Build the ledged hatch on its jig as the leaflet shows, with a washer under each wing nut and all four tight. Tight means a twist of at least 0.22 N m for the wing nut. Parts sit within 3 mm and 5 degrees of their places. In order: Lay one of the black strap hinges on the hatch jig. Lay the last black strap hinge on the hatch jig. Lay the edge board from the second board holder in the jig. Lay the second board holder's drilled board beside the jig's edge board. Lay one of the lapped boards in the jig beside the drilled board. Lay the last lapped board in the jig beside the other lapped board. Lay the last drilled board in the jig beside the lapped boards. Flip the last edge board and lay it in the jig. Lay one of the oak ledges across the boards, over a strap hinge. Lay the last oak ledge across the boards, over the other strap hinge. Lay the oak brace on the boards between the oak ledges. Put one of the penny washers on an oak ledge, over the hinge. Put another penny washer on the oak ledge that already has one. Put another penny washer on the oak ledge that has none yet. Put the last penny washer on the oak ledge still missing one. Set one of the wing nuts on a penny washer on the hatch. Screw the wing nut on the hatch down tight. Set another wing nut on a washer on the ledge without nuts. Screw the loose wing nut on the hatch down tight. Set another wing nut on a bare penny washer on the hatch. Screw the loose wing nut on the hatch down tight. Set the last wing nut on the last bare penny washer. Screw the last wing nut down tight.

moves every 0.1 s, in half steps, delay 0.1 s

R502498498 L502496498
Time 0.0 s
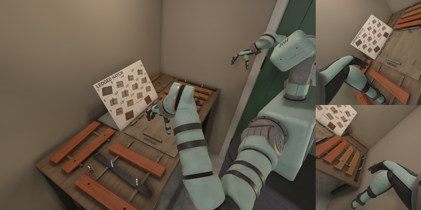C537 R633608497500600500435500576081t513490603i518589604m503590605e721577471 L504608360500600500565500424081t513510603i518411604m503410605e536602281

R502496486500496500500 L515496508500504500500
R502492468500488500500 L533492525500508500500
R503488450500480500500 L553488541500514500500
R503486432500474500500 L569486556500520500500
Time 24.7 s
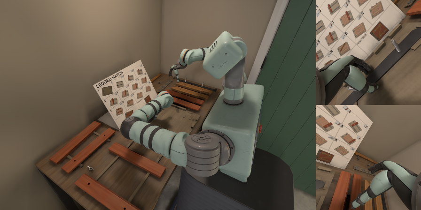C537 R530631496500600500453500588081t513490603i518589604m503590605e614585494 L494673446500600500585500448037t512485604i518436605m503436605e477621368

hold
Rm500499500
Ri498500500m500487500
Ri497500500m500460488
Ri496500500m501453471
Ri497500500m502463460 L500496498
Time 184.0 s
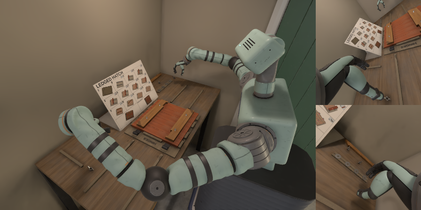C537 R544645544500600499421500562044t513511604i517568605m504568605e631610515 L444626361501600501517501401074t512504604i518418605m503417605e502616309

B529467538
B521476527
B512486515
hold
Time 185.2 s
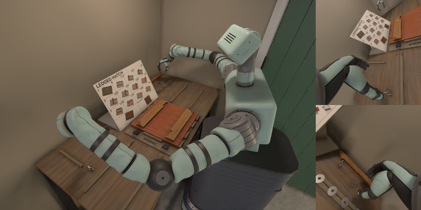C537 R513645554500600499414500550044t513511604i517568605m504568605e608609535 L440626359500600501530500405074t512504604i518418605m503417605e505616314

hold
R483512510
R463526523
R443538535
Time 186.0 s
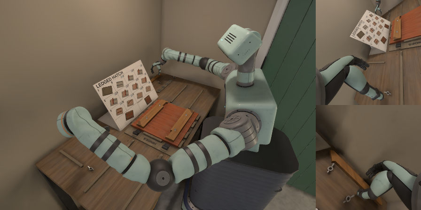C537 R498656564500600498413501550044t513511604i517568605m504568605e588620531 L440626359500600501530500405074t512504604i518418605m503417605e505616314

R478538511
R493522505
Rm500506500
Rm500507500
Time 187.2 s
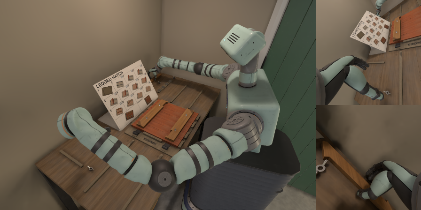C537 R491671567497600502414497550041t513511604i517568605m503562605e578627525 L441625358500600501530501405074t512504604i518418605m503417605e505616315

R493526507t500505500i500495500m500496500
Rt500505500m500495500
Rt500505500i500495500m500501500
Rt500505500i500496500m500505500
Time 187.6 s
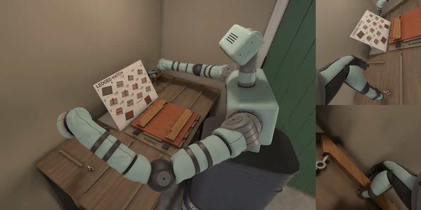C537 R490675567498600502414497550033t513514605i517564605m503555605e577629524 L440626358500600501530501405074t512504604i518418605m503417605e505616315

Ri500496500
Rt500499500i500495500
Rt500499500
Ri500496500m500505501
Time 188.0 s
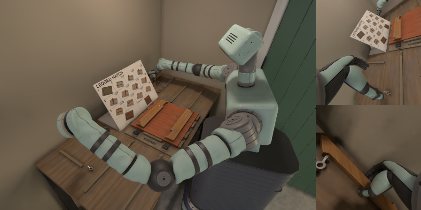C537 R490675567499600501414499550027t513516605i517559605m503553604e577628524 L440626358500600501530501405074t512504604i518418605m503417605e505616315

Ri500495500
Ri500495500
Ri500495500
Ri500495500
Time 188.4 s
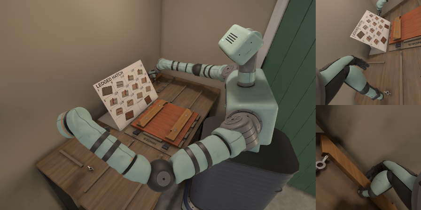C537 R490675567499600501414499550026t513515605i517553605m503553604e577628524 L440626358500600501530501405074t512504604i518418605m503417605e505616315

Rt500504500i500499500m500501501
Rt500512498i500495498m500499500
Rt501521495i500491496m500497499
Rt502525493i500487495m500495498
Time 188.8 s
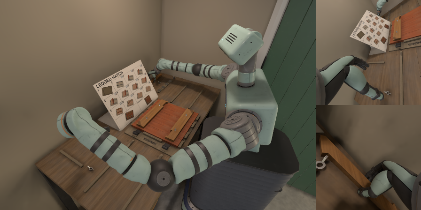C537 R490675567499600500414499550024t513515605i517551605m503552605e577628524 L440626358500600501530501405074t512504604i518418605m503417605e505616315

hold
Rt502524494i499486495m500494498
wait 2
R502472502
R506444501498498498500
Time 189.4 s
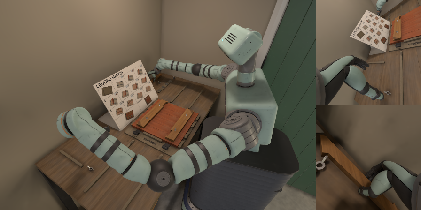C537 R490676567500600500413500550021t513517605i518550605m503551605e576628524 L440626358500600501530501405074t512504604i518418605m503417605e505616314

R529428494496488497500
R558432488497478494500
R579452480495470491500
R587472471495466491500
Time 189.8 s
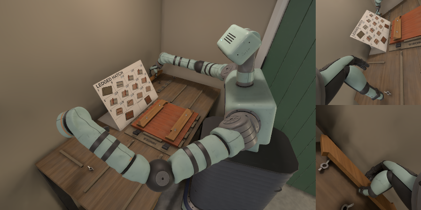C537 R496663567503600499409503542021t513518605i518551605m503551605e584624529 L440626359500600501530501405074t512504604i518418605m503417605e505616314

R581482452495468491500
R570484427495474489500m501493496
R549484406497482492500
R528484395497490496500
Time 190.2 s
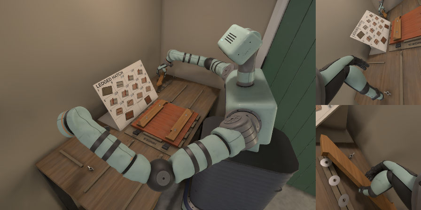C537 R513659556510600498403510521021t513518605i518551605m503552605e602620534 L440626359500600501530501405074t512504604i518418605m503417605e505616314

R515486389
R511488388
R511488388
R509486388498498500500
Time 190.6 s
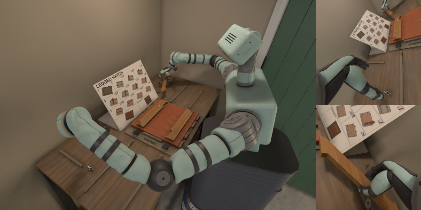C537 R517657532511599498402512516021t513518605i518551605m504552604e609615535 L440626359500600501530501405074t512504604i518418605m503417605e505616314

R509486388
R509486390498498500500
R509486390
R510486392498498498500
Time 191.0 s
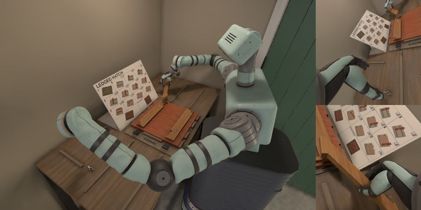C537 R519655508512599498402512516021t513518605i518551605m504552604e605614535 L440626359500600501530501405074t512504604i518418605m503417605e505616314

R507488414498498498500
R506490440498498500500
R505494466
hold
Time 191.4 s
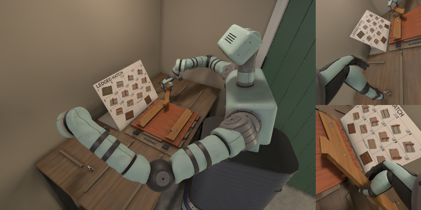C537 R520653490512599498402512515021t513518605i518551605m504552604e596616533 L440626358500600501530501405074t512504604i518418605m503417605e505616314

hold
Rt503523493
hold
hold
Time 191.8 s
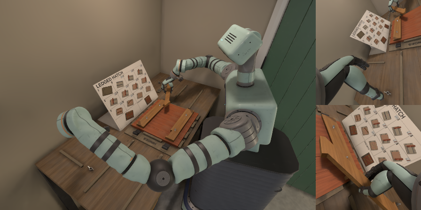C537 R520653488512599498402513514021t513518605i518551605m504552604e595616533 L440626359500600501530501405074t512504604i518418605m503417605e505616314

hold
R500498498
hold
hold
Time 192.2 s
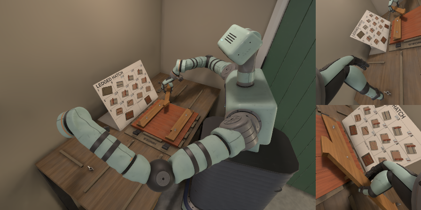C537 R520653488512599498402513514021t514518605i518551606m504552604e595616533 L440626358500600501530501405074t512504604i518418605m503417605e505616314

hold
B498503500
B491514500
B482526500
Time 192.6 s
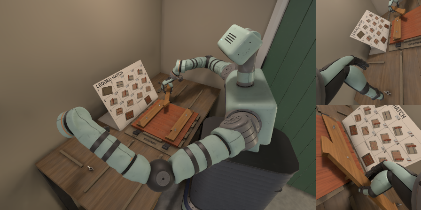C537 R520654487512599497402513514021t514518605i518551606m504552604e595616533 L440626358500600500530500405074t512504604i518418605m503417605e505616314

B476534500
R506488485 B475535500
B480529500
B488517500
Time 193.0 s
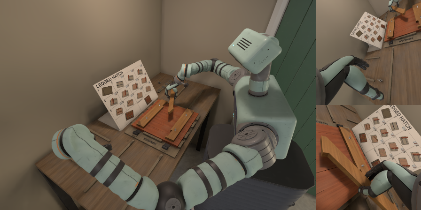C537 R526652468512599498402512514021t514518605i518551606m504552604e600616517 L446626339500600501530501405074t512504604i518418605m503417605e511616298

hold
hold
hold
hold
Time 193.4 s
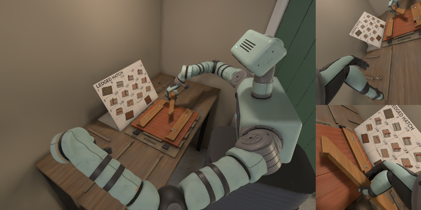C537 R526654468513599497402513514021t514518605i518551606m504552604e602617512 L446626339500600500530500405074t512504604i518418605m503417605e511616294

hold
hold
hold
hold
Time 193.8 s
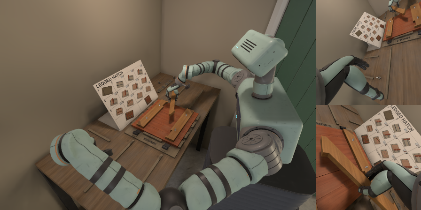C537 R527653466512599498402513514021t514518605i518551606m504552604e601616512 L447626337500600501530501405074t512504604i518418605m503417605e512616293

hold
hold
R495498475500496500500
R484502451500492498500
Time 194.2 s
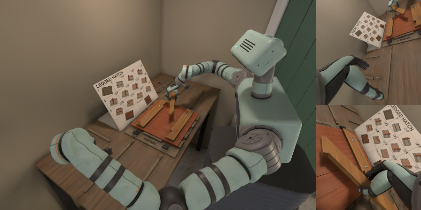C537 R526653466512599498402513514021t514518605i518551606m504552604e601616512 L447626338500600501530501405074t512504604i518418605m503417605e512616293

R475504432501488496500
R471504417499486496500
R471506413499486496500
R473508418500486498500
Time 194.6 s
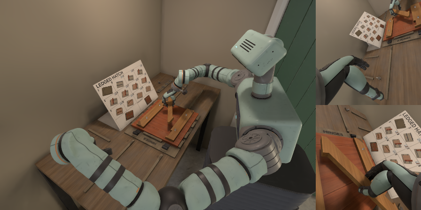C537 R521655452515599499401515506021t514518605i518551606m504552604e587621507 L446626337500600501530501405074t512504604i518418605m503417605e512616293

R481516443500490500500
R494522471e481532477
R501516490500498500500
R502504498
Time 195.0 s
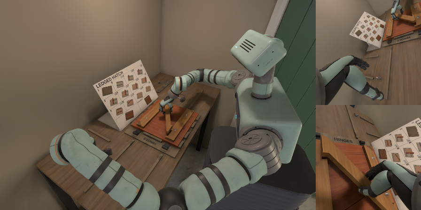C537 R517659439517599500401517499021t514518605i518551606m504552604e576626500 L446626337500600501530501405074t512504604i518418605m503417605e512616293

hold
hold
R499508504496502501500
R499520506494504503500
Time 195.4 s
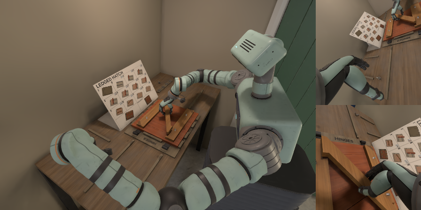C537 R517660439517599500401517498021t514518605i518551606m504552604e576627499 L446626337500600501530501405074t512504604i518418605m503417605e512616293

R501518504496504501500
R502510502
R498504498
R499500494500498500500
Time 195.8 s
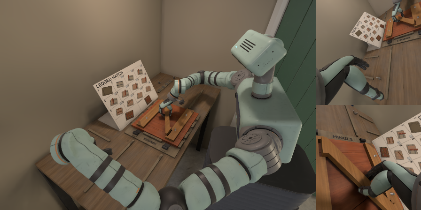C537 R516664440516599497401516500021t514518605i518551606m504551604e578630499 L447626337500600501530501405074t512504604i518418605m503417605e512616293

R499496492500496500500
R497496492500496502500
R499498496
R502500498499498506500
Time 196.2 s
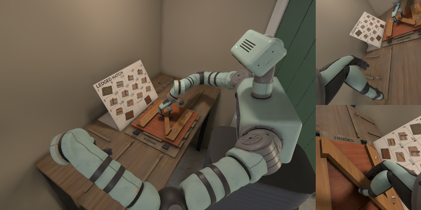C537 R515664438516599497401516498021t513518605i518551605m504551604e577631498 L447626337500600501530501405074t512504604i518418605m503417605e512616293

R504504499500500512500
R506506499500500518500
R508508501499500520500
R508510503500500518500t502518496i499489496m500495498
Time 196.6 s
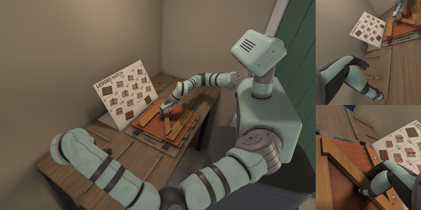C537 R516666438508600497400508497021t513518605i518551605m504551604e580634499 L447626337500600501530501405074t512504604i518418605m503417605e512616293

R506506501500500512500t500506499i500496499m500498499
Rt500499500i500501500m500501500
Rt500499500i500501500m500501500
Rt500498500i500502500m500502500
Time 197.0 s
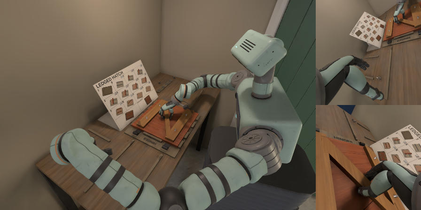C537 R516667438499600497400499497024t513516605i518552606m504552604e584637499 L447626337500600501530501405074t512504604i518418605m503417605e512616293

Rt500498500i500502500m500502500
Rt500496499i500507499m500507500
Rt500495500i500512500m500510501
Rt499498500i500510500m500509501
Rt499501500
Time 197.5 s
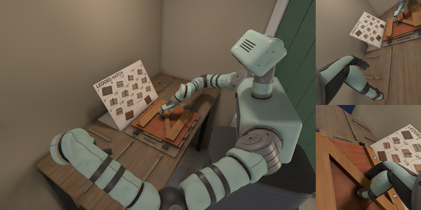C537 R516667438499600497400499497037t513511604i518561605m504561605e584637499 L446626337500600501530501405074t512504604i518418605m503417605e512616293

hold
Rt500502500
hold
Rt500501500m500501500
hold
R502494500
R502474500
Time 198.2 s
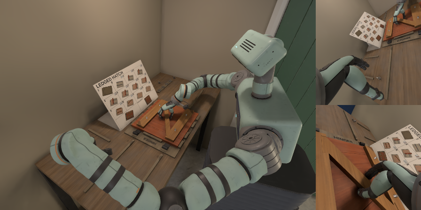C537 R516667438499600497400499497039t513513604i518565606m504565605e584637499 L447626337500600501530501405074t512504604i518418605m503417605e512616293

R502454500
R502450500
R502456500
R502474500
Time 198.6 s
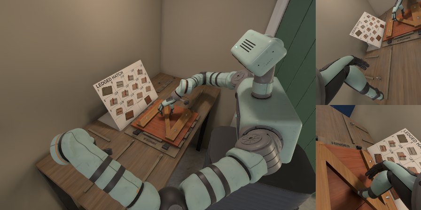C537 R516660438499600497400499497039t513513604i518565606m504565605e582633501 L446626337500600501530501405074t512504604i518418605m503417605e512616293

hold
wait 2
Rt500498501i499504501m500496498
Rt500491501i498512501m500483489
Rt500482500i496519499m500476476
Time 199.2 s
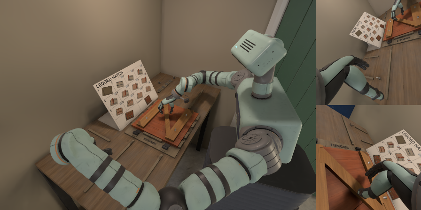C537 R516657439499600497400499497039t513513605i518565606m504564605e581630501 L446626337500600501530501405074t512504604i518418605m503417605e512616293

Rt500479498i496519497m501477465
Ri497513497m501488469
Rt500491498
hold
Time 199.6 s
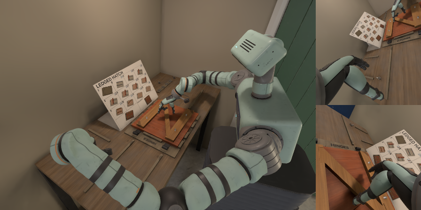C537 R516657439499600497400499497054t513495605i514585605m504538576e581630501 L446626337500600501530501405074t512504604i518418605m503417605e512616293

Rm500500497
R504494503
R504482513500502500500 L499502508500492500500
R504470529500504500500 L494508517500482500500
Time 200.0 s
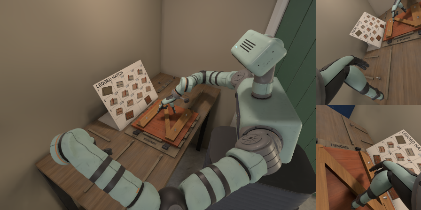C537 R516657439499600497400499497061t513489603i513589604m505537563e581630501 L446626337500600501530501405074t512504604i518418605m503417605e512616293

R506480559500508500500 L491514525500474500500
R507500586500512500500t500507501i499495501e561492528 L488516531500470502500
R509508598502514500500t500510499i499488496e569496527 L486518532500468502500
R509510600502514500500t500513494i500483488 L485518534500466500500
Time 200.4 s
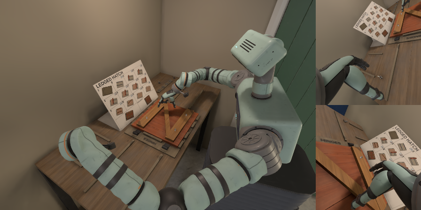C537 R517654448499600497400499502061t513489603i513589604m505537562e590626506 L444629341501600501544500410074t512504604i518418605m503417605e512618294

R509510600502514500500t500513488i500486487 L486520532500466500500
R509510600502514502500t500511488i501490491 L484520532502466502500
R507510598502514502500t500511492i500497497 L486520532502466502500
R507510598502516500500i500497499 L486520532500466502500
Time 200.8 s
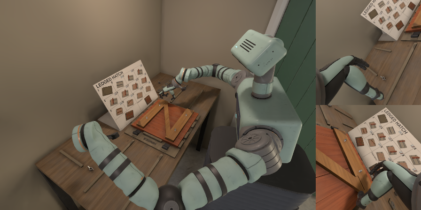C537 R518656471499600498401499512035t513506596i513569593m505537562e605622511 L440634349500600500566500425074t512504604i518418605m503417605e511621298

R509510598502516500500t500503499i500496500 L486520532500466500500
R509510598502514500500i500499500 L486520532500466500500
R509508598502514500500t501504499i501496499m500500499 L486518532500466502500
R509508600502514500500t500502500i500498500m500499500 L484518530500466502500
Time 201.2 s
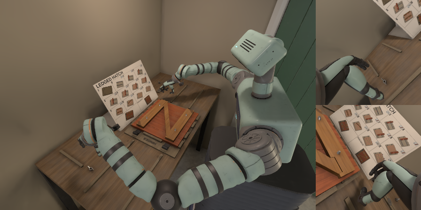C537 R519660496498600499403498525025t513514591i513564591m505537562e614618513 L436640357500600501585500448074t512504604i518418605m503417605e510623303

R507508598502514500500t500503499i500495499m500500499 L484520530500466502500
R507510596502516500500t500499500i500500501m500500501 L486520532500466502500
R509510598502516500500t500500499i500498500m500501500 L486520532500466500500
R509508598502514500500t501500500i500502500m500500501e494518497 L484518530500466500500
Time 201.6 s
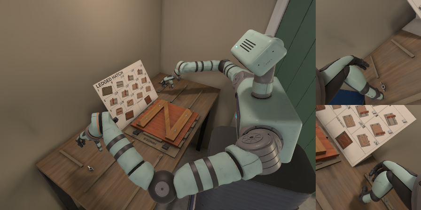C537 R521662518498600500406498535020t513516590i514561591m505537562e618616514 L432645365500600500596500472074t512504604i518418605m503417605e508624311

R507508596502514500500i500501500 L486520528500466502500
R507510596502514500500 L486518528500468502500
R508510594504514501500 L489514523500474500500
R506510590504514501500 L494510515500482500500
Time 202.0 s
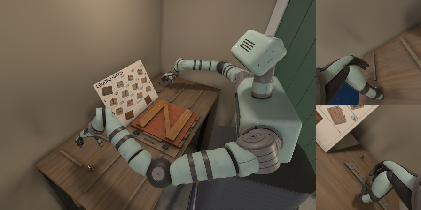C537 R522665538498600500410498544021t514516590i514562591m505537563e616619513 L428649371500600500600500495074t512504604i518418605m503417605e506623322

R506516563502510500500 L497504506500490502500
R502524531502506500500
R501518510 L503496496
hold
